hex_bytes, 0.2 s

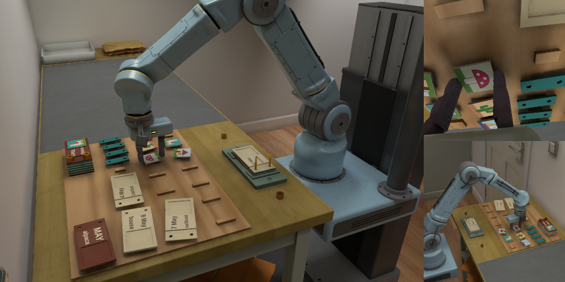R -177 439 786, -1 100 0, -90 -1 -44, 44. Camera 1247, 0 45 89, 100 1 0

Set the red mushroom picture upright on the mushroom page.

7FF8007FA800800800731
